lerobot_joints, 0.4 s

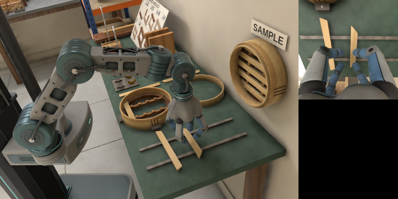R joints 63 -76 37 77 1 67 33, 588 -46 69, 0 0 -100, 94 -35 0, 42, tips 0 -31 158, 30 0 157, 0 31 157, -31 0 157. Torso joints 471. Base. Camera 624 -701 720, -17 79 -59, 98 11 -15
{"j1.pos": 62.8, "j2.pos": -75.7, "j3.pos": 36.8, "j4.pos": 76.5, "j5.pos": 0.6, "j6.pos": 66.7, "j7.pos": 32.9, "grip.pos": 26, "thumb_x.pos": 0.0, "thumb_y.pos": -30.6, "thumb_z.pos": 157.6, "index_x.pos": 30.4, "index_y.pos": 0.0, "index_z.pos": 157.0, "middle_x.pos": 0.0, "middle_y.pos": 30.6, "middle_z.pos": 157.3, "ring_x.pos": -30.5, "ring_y.pos": 0.0, "ring_z.pos": 157.3, "t1.pos": 471.4, "forward.pos": 0.0, "left.pos": 0.0, "turn_left.pos": 0.0}

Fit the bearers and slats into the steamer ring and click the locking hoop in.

{"j1.pos": 59.4, "j2.pos": -73.6, "j3.pos": 38.5, "j4.pos": 73.7, "j5.pos": 0.7, "j6.pos": 67.6, "j7.pos": 34.1, "grip.pos": 26, "thumb_x.pos": 0.0, "thumb_y.pos": -30.7, "thumb_z.pos": 157.6, "index_x.pos": 30.8, "index_y.pos": 0.0, "index_z.pos": 157.1, "middle_x.pos": 0.0, "middle_y.pos": 30.3, "middle_z.pos": 156.8, "ring_x.pos": -30.4, "ring_y.pos": 0.0, "ring_z.pos": 157.4, "t1.pos": 471.4, "forward.pos": 0.0, "left.pos": 0.0, "turn_left.pos": 0.0}
